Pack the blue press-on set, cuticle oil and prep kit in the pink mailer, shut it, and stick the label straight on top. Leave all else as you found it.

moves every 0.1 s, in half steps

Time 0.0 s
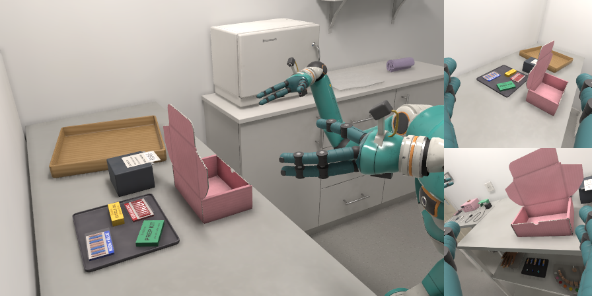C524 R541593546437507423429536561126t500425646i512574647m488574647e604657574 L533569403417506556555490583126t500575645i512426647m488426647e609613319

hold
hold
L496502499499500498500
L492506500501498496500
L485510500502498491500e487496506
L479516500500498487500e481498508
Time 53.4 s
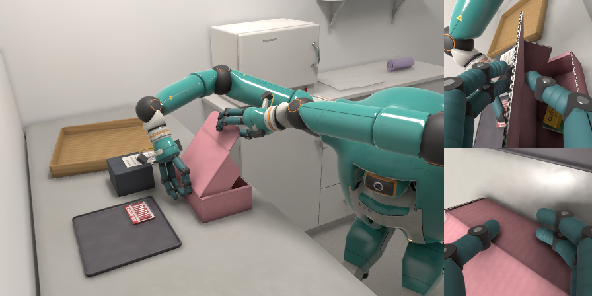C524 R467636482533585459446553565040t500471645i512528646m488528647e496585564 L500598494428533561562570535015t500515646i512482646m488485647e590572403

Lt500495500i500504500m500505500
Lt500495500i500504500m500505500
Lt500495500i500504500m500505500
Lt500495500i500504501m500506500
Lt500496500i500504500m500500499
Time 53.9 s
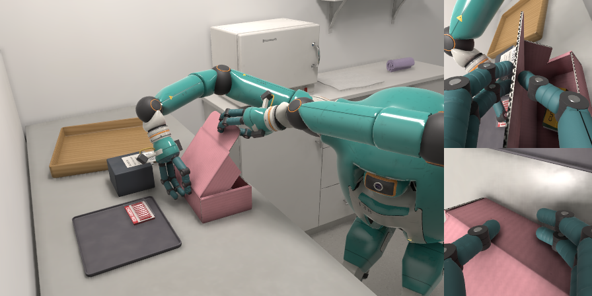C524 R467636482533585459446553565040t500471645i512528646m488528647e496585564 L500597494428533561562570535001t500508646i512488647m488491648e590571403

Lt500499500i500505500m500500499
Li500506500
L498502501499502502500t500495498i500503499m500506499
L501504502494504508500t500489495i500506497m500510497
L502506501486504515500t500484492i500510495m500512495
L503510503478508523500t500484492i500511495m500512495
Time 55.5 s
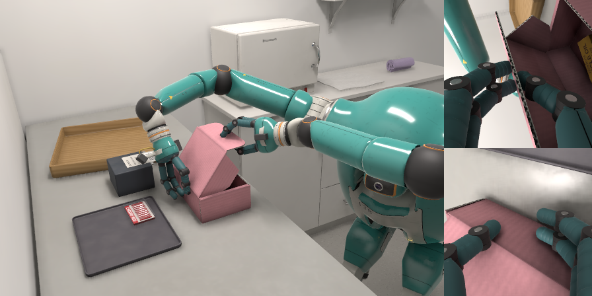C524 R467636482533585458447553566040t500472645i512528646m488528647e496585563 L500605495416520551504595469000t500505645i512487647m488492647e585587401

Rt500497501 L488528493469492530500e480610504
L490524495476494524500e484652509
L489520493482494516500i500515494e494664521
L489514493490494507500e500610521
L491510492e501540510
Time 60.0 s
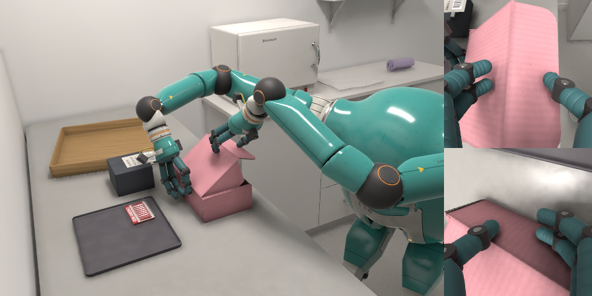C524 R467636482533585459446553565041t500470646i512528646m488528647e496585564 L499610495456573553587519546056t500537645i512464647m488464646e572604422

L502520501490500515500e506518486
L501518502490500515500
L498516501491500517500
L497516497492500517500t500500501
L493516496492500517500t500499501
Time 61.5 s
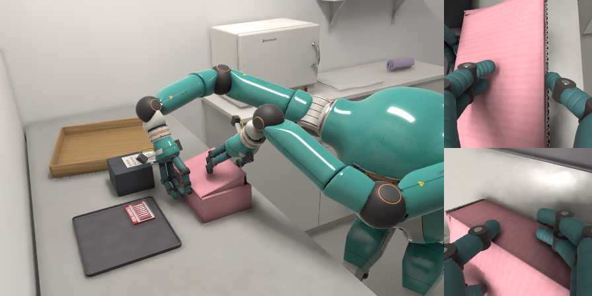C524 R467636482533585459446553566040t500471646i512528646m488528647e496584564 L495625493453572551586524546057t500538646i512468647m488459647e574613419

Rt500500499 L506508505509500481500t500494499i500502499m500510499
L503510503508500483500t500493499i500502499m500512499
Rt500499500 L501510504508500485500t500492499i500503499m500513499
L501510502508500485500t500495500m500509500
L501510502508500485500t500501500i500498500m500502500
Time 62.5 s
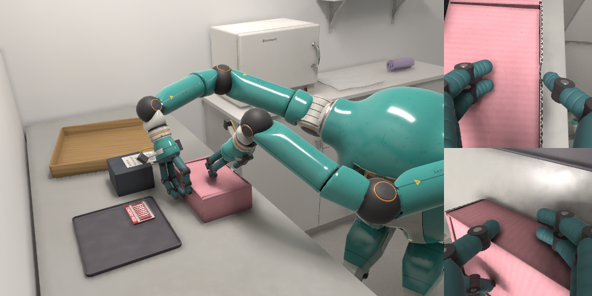C524 R467636482533585459446553566041t500471645i512528646m488528647e496584564 L496626493465574558588504547055t500537646i512464647m488465646e573613422

R484486503t500502500i500498500m500498500 L500498500t500496500i500504500m500502501
R469468507501498502500t500506499i500496499m500495499 L501480498500500494500t500488500i500512500m500511501
R463458515500494515500t500512497i500491498m500490498 L505466482501498496500t500488500i500512500m500512500
R466456525500486529500t500515495i500488497m500488496 L513462465500496500500t500487500i500512500m500512500
R475460535501480537500t500496501i500502501m500502501 L518466449499494502500t500498500i500501500m500501500e513496461
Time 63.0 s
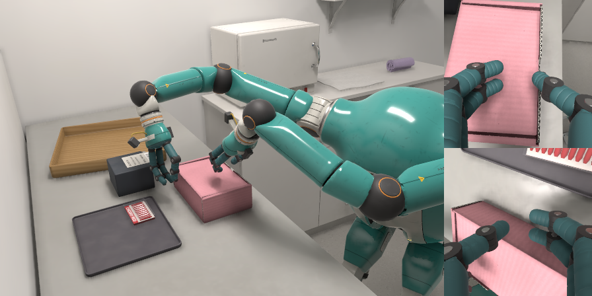C524 R459627487523589461434544561018t500484642i512519644m488518644e496583563 L498619488465575557587503549029t500523646i512477647m488477647e573609420

R485468540502478543500 L521476436496492501500t500494498i500504499m500504499e518504455
R490474543505476544500 L523484429494492502500t500496500i500504500m500504500
R493476546507474544500e512534540 L524486426495492504500m500505500
R494478552507474546500e514536542 L523488422495490504500i500504500m500504500
R497482553509474545500m500501500 L523488422495490504500t500496499i500503499m500503499
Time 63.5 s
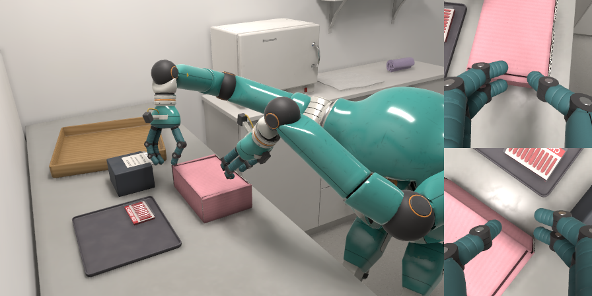C524 R456620498495594466411512545036t500473645i512526646m488525647e500593575 L503616469459576550583508556021t500519646i512481646m488481647e580610406

R497486553509474543500 L524490424494492502500t500490496i500507498m500508498
R497490555511474543500 L524490424494492502500t500500499i500501500m500501500
R497496555511476543500 L524490424495490504500t500503501
R497502555511476543500 L525490424497490503500
R499510552511474543500 L524488424497492503500i500499501
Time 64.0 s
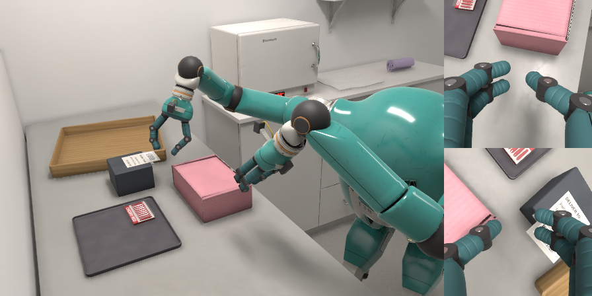C524 R454618515461587469408465519036t500473645i512526646m488526647e506608586 L511612446451576542576514563017t500517645i512484646m488483646e590611392

R498518551511474543500 L524488424495492504500
R498528549511474543500 L524488426494490502500
R499536546511474543500 L524488424494490502500
R500538542511474543500 L524490426495492504500
R500536535511476543500 L523490429495492504500
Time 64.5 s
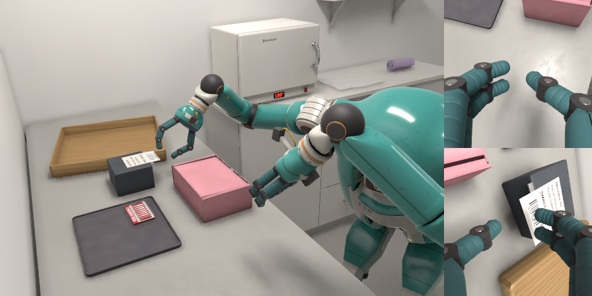C524 R453626528436568464429430493036t500473645i512526646m488526647e522629598 L518609425446577534570519569018t500518645i512483647m488483646e601610382

R499530525508476541500 L521490431495492504500
R499522517507476539500 L519490438497492503500e530502481
R500514508507482531500 L514494450498494501500e519504488
R501508504506488521500 L510496464498496501500
R498502501503494512500 L505498482
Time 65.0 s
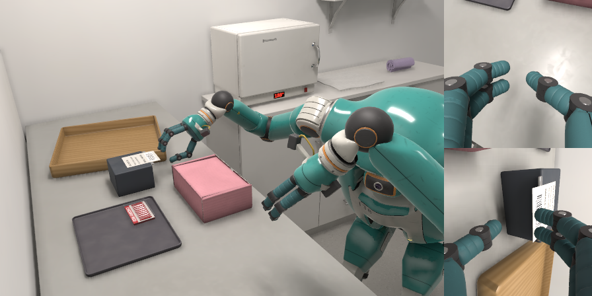C524 R453630531425551457454414478036t500473645i512526646m488526647e539644600 L522607411442576529566523572018t500518645i512483647m488483646e609610377

R500500500 L503500495498498501500
L500500500
R500500500
R496500499t500504500i500496500m500495500
R481496491
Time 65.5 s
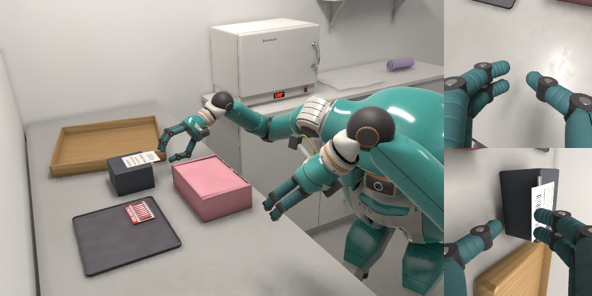C524 R452630531425550456455413478032t500475645i512524646m488524647e539644600 L522607411442577528565523572018t500518645i512483647m488483646e609610377

R464492485t500504500i500495500m500494500
R459494483t500504500i500495500m500494500
R465498481t500504500i500495500m500494500
R480500487t500504500i500495500m500494500
Rt500504500i500495500m500494499
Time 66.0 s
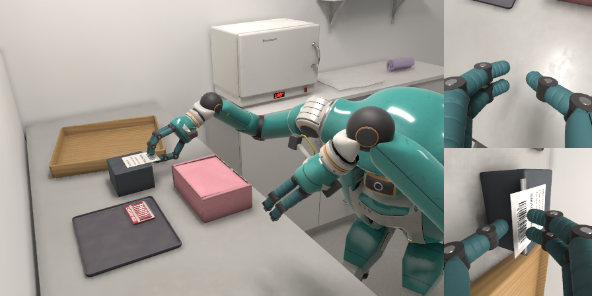C524 R444629527425550456455414478018t500481645i512517646m488515647e530641598 L522607411442577528565523572018t500518645i512483647m488483646e609610377

Rt500504500i500495500m500494499
Rt500504500i500495500m500495500
Rt500504500i500495500m500496500
Rt500504500i500495500m500496500
Rt500504500i500495500m500495500
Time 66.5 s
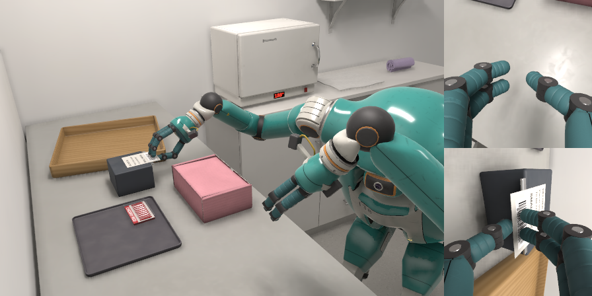C524 R444629527425550456455413478005t500487645i512510647m488509647e530641598 L522607411442577528565523572018t500518645i512483647m488483646e609610377

Rt500504500i500495500m500495500
Rt500504500i500495500m500501500
R500500500t500502499i500499499m500498499
R498498501t500504497i500498498m500495497
R493480498t500507496i500495497m500492496 L505500494
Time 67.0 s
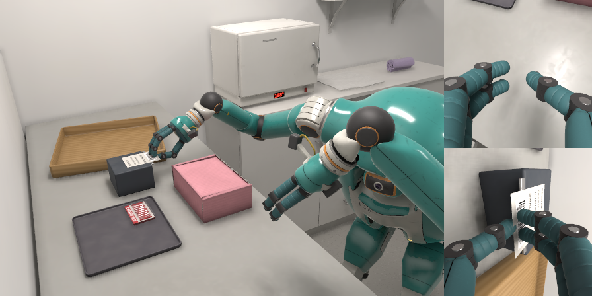C524 R444628527425550456455413478000t500490644i512507646m488507646e530641598 L522607411442577528565523572018t500518645i512483647m488483646e609610377

R488462495t500506497m500493497 L508500491
R485448492500502500500 L510500491
R485438492t500504499m500496499 L510500491
R483434491 L510500491
R489434483500498500500 L512500490
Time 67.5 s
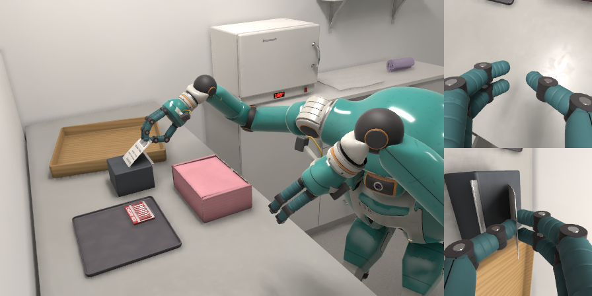C524 R440612524425550457455413478000t500491644i512506645m488505646e521631596 L525607409442577528565523572018t500518645i512483647m488483646e612611375

R513446459500494500500m500495498 L514500490
R537464435501490502500 L513500488
R549474425501488502500 L514500485
R550478423500488500500 L516500485
R552482420501488498500 L516500485
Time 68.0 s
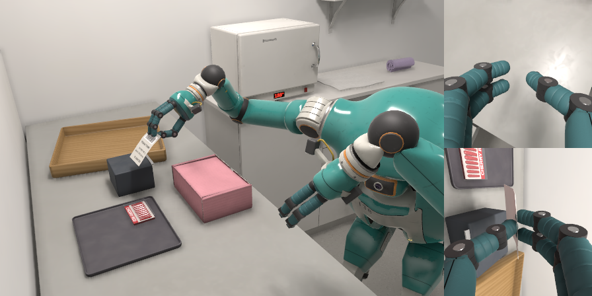C524 R451603505429550450457413474000t500491644i512506646m488505646e512621592 L529607405442577528565523572018t500518645i512483647m488483646e616611373

R552488420501486498500 L516500485
R552492420502486499500 L514500485
R553496420501486498500 L513500488
R553496420501486498500 L512500490
R552496422501488498500 L510500491
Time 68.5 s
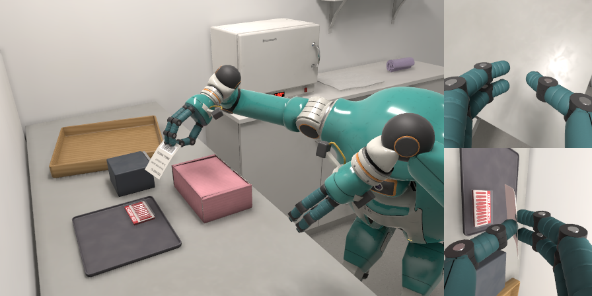C524 R466602483437552443459415467000t500491644i512506646m488505646e504608584 L533607401442577528565523572018t500518645i512483647m488483646e619612372

R551496425501488498500 L508500491
R546494430499488498500 L508500493
R537496443499490498500 L508500493
R526498461500492500500 L508500491
R513498480500496500500
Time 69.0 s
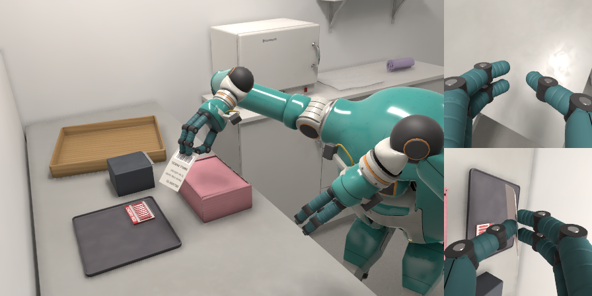C524 R476601468443553438461416463000t500491644i512506646m488505646e499594575 L535607399442577528565523572018t500518645i512483647m488483646e622612371

hold
hold
hold
hold
B500500499
B500503493
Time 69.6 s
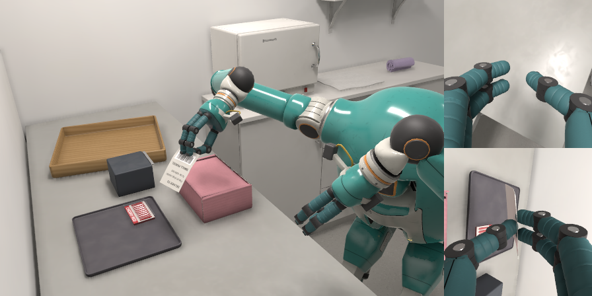C524 R476601467443554438461416463000t500491644i512506646m488505646e499593574 L535607399442577528565523572018t500518645i512483647m488483646e622612371

B499508481
B499513466
B499518454
B498522443
B498526435
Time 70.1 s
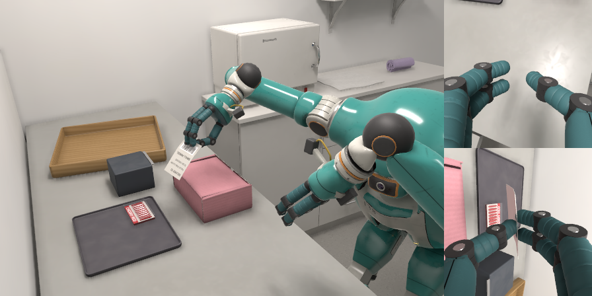C524 R478601481436554445457416468000t500491644i512506646m488505646e516593586 L528607406446577534573523564018t500518645i512483647m488483646e609612368

B499528430
B499528428
B499528428
B499527430
L502500499 B498525436
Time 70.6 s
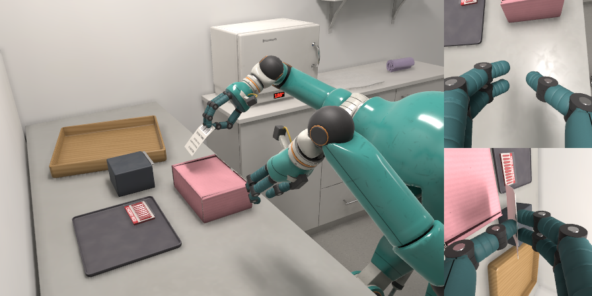C524 R489601513423553466450416482000t500491644i512506646m488505646e553594602 L515607427458577549589523540018t500518645i512483647m488483646e583612366

B498522444
B499518454
B499513467
B499507480
hold
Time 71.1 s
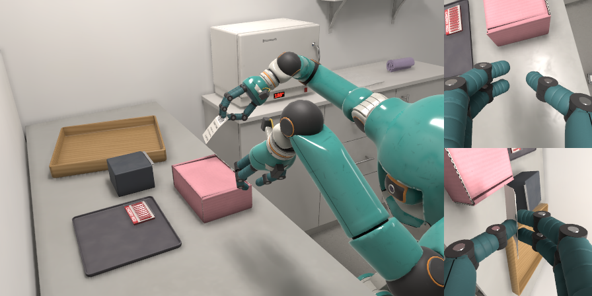C524 R499601528418553478447416490000t500491644i512506646m488505646e576594606 L511607439466577555594523525018t500518645i512483647m488483646e569612368

hold
hold
hold
hold
hold
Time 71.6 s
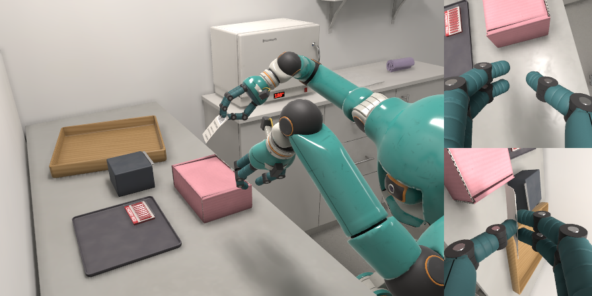C524 R499601529418554478447416490000t500491644i512506646m488505646e576593606 L511607440466577555594523525018t500518645i512483647m488483646e569612369

R495502485500496500500 L489500520
R490502465499490498500 L476500540
R483506449501486498500 L464500561500502500500
R482508439501484498500 L455500574
R482510432499482498500 L451500581500502500500
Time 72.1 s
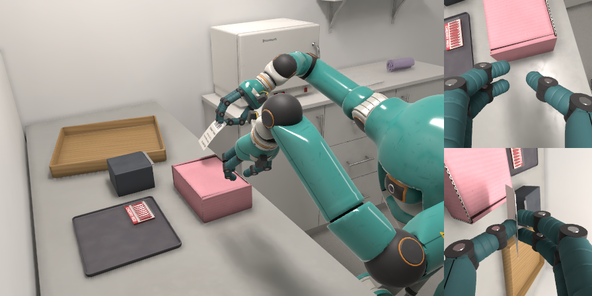C524 R496602518422555471447417484000t500491644i512506646m488505646e572586602 L504607452467577555594523524018t500518645i512483647m488483646e562610379

R480512431499482498500 L450500584500502500500
R481516435499482498500 L451500581501502502500
R482518441499484498500 L456500576501502502500
R487518456499486498500 L465500558
R491516469499488498500 L475500541
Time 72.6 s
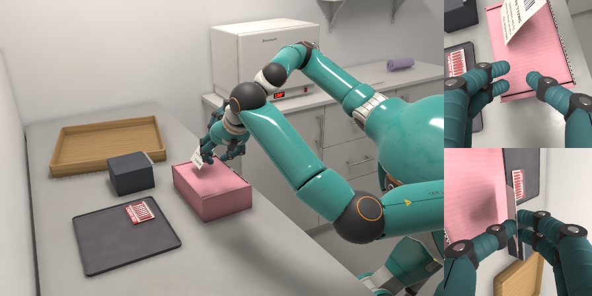C524 R491606501428557460448418476000t500491644i512506646m488505646e565575592 L491607472469577556595523522018t500518645i512483647m488483646e555603398

R495510485 L487498520
R499502496500498500500 L498498507
L500500500500500500500
hold
R500500500
